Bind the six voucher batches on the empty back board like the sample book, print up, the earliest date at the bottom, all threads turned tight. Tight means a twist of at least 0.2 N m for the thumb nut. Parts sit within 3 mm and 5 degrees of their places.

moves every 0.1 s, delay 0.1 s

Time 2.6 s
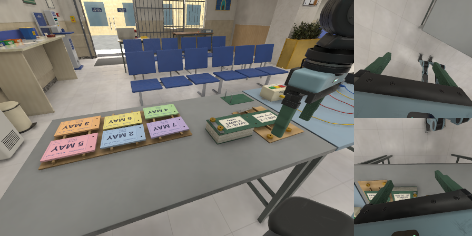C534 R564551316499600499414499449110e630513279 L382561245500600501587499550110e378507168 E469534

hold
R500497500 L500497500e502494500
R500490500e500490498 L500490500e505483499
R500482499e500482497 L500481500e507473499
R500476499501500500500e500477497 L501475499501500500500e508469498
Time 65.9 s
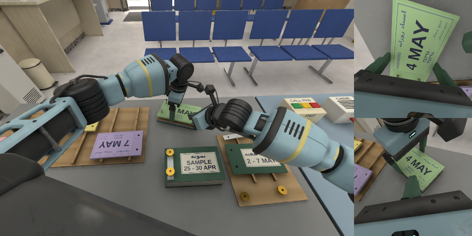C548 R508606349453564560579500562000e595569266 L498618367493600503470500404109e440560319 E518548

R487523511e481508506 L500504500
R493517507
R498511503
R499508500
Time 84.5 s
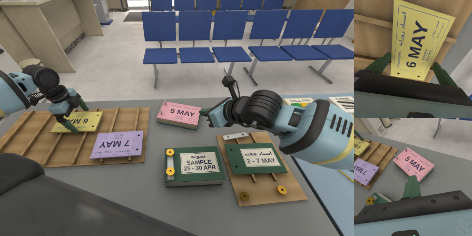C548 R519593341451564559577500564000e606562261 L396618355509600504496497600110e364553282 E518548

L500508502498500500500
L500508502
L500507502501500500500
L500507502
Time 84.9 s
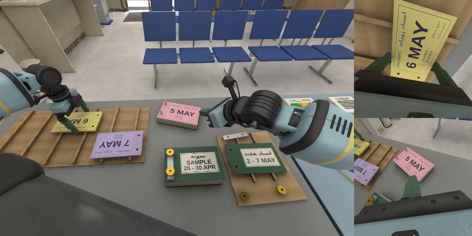C548 R519593341451564559577500564000e606563261 L396619355509600499496501600110e365554284 E518548

L500507502502500500490
hold
hold
hold
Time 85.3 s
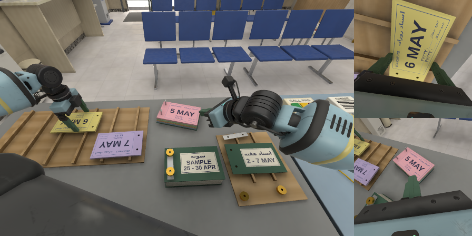C548 R519593341451564559577500564000e606563261 L396619355508600499496502600102e365554284 E518548

hold
hold
L500507501502501500508
hold
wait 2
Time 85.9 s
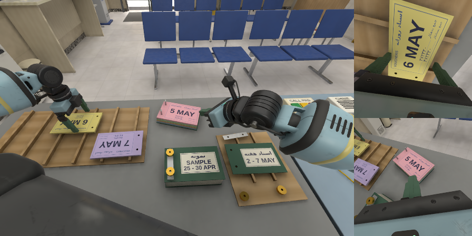C548 R519593341451564559577500564000e606562261 L396619355508600498497502600110e365555284 E518548

L500505501
L500503501
L500500500501500500500
L500495500
L500489500500500499500
L500486499499500499500
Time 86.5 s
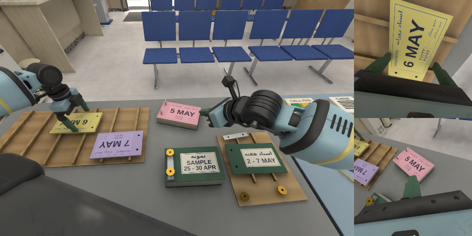C548 R519593341451564559577500564000e606562260 L396616355509600498497502600110e365554284 E518548

L500488499499500500500
L500491500499500500500
L500495500499500500500
hold
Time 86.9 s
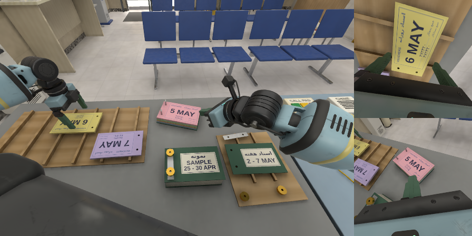C548 R519593341451564559577500564000e606562260 L396612355509600496497504600110e365553284 E518548

hold
L500503499e499497499
L500506499e499497499
L500509498500501500500
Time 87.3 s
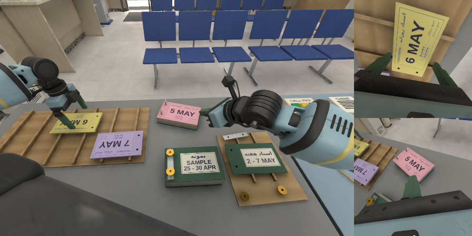C548 R519593341451564559577500564000e606562260 L396613354509600496497504600110e365553284 E518548

L500512497
L500511497
L500508497
L500506497
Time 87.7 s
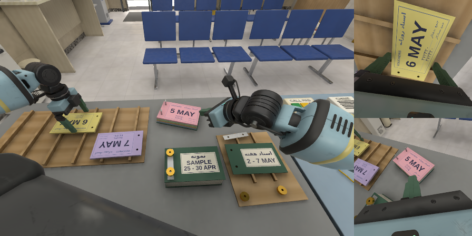C548 R519593341451564559577500564000e606562260 L396618353509600496498504600110e365553284 E518548

L500505498501500500500
L500504499502500500500
L500504499502500500500
L500504499502500500500
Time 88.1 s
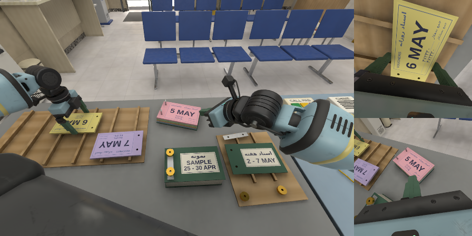C548 R519593341451564559577500564000e606562260 L396619353509600498498502600110e364553283 E518548

L500504499
L500504499501500500500
L500503500
hold
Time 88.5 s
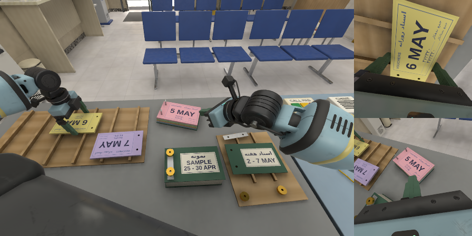C548 R519593341451564559577500564000e606562260 L396620352509600501498500600110e363552282 E518548

hold
L500501500500500500490
hold
hold
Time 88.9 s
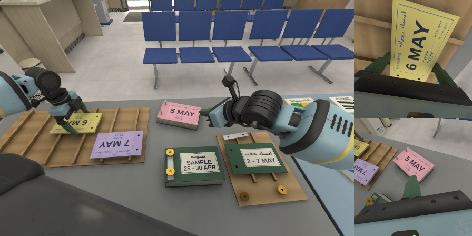C548 R519593341451564559577500564000e606562260 L396620352509600500498500600109e363552282 E518548

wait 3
L500496500
L501491500500501500500
L503481501500506500500
L507473501500514500500
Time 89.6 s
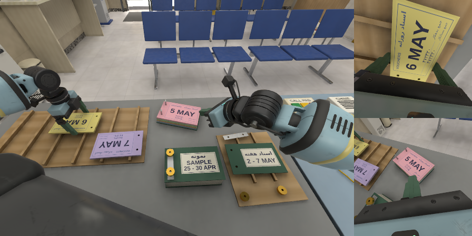C548 R519593341451564559577500564000e606562260 L397617352509600500499500600109e363551281 E518548

L515470502500523500500
L522474503500529500500
L529483504499533500500
L535491505499534500500
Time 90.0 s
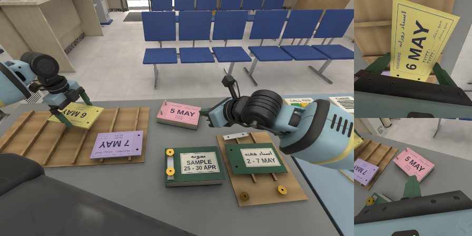C548 R519593341451564559577500564000e606562260 L404606353508600497535499594109e367552286 E518548

L539496505500534500500
L541499505500535500500e521507523
L541500505500535500500
L540500505500534500500
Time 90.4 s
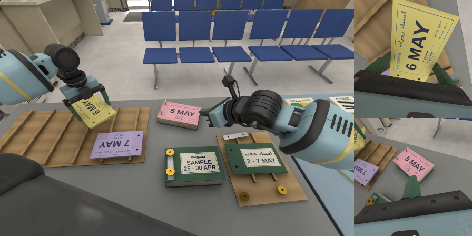C548 R519593341451564559577500564000e606562260 L421605355505600493578500563109e376556297 E518548

L540500505500534500500
L540500504500534500500
L541500505500534500500
L541500505500534500500
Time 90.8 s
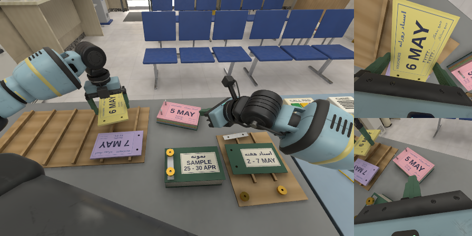C548 R519593341451564559577500564000e606562260 L438605357501600492599500516109e388559306 E518548

L540499505500534500500
L540500505500534499500e530498517
L541500505500535499500
L541499504500535500500
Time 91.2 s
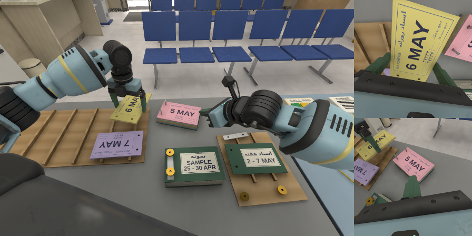C548 R519593341451564559577500564000e606562260 L454605359498600492596500472109e398560312 E518548

L540499504501534500500
L540500505500535500500
L540500505500534500500
L541500505500535499500
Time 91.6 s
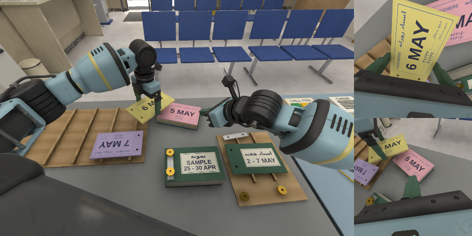C548 R519593341451564559577500564000e606562260 L473605361493600495564500423109e418559318 E518548

L541500505500535499500
L540500504500534500500
L541499504500534500500e537491503
L539500505500534499500e535491502
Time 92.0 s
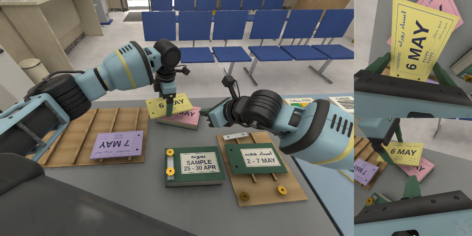C548 R519593341451564559577500564000e606562260 L489605362492600498523500403109e430557320 E518548

L533501504500529499500e530494500
L525503503501523499500
L515502502501514499500
L506501500500506500500
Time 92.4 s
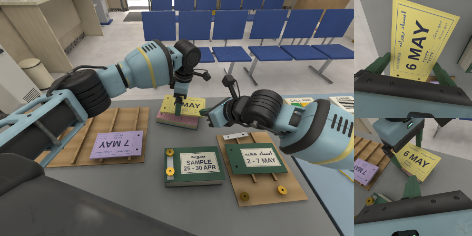C548 R519592341451564559577500564000e606562260 L503605364493600502480500402109e443554320 E518548

hold
L500500500
hold
L500500500500500500500
L499500500
L497500501
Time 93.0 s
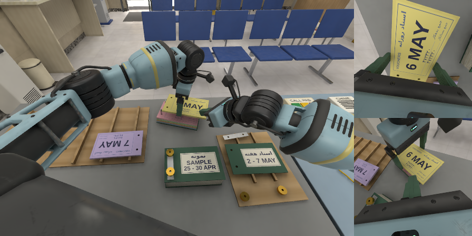C548 R519592341451564559577500564000e606562260 L505605364493600502474500403109e445554320 E518548

L494501502
L490501502
L487502503
L487502503
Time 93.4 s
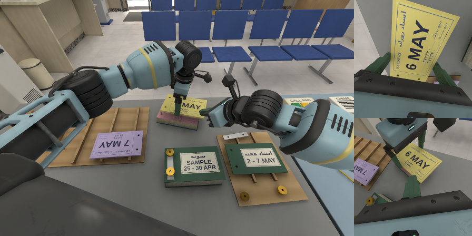C548 R519592341451564559577500564000e606562260 L502606365492600502474500403109e443555320 E518548

L489503503
L493503502
L497503501
L500504500
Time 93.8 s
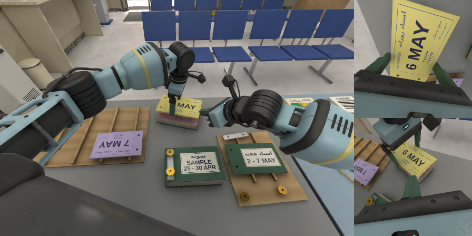C548 R519592341451564559577500564000e606562260 L498607366493600502474500403109e439556320 E518548

L500505500
hold
L500501500
hold
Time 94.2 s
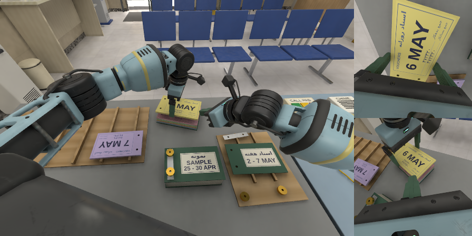C548 R519592341451564559577500564000e606562260 L498609366493600502474500403109e439557320 E518548

hold
R496504503 L500503499
R490510507 L500507499
R482519513 L500512500
R476525517e475510514 L500514501500500500510
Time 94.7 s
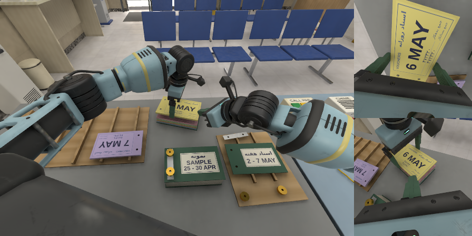C548 R516595343451564559577500564000e602565263 L498611366492600502474500403109e439558320 E518548

R475529518 L500512500
R476528518 L500508500
R482524513 L500505500
R489518508500500500500
